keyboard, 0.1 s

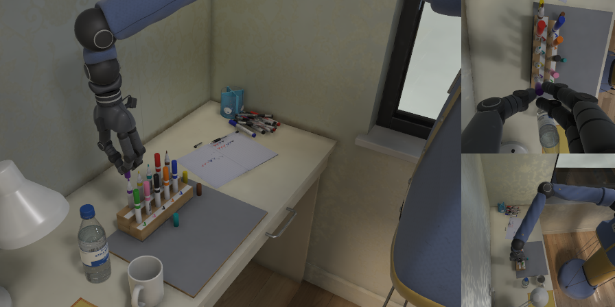R -253 708 998, 9 100 -1, 84 -8 -53, 2, tips 0 -14 176, 15 15 179, -15 7 176. Base. Camera 922, 2 56 83, 100 -3 0

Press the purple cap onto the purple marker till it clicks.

> f3 x2
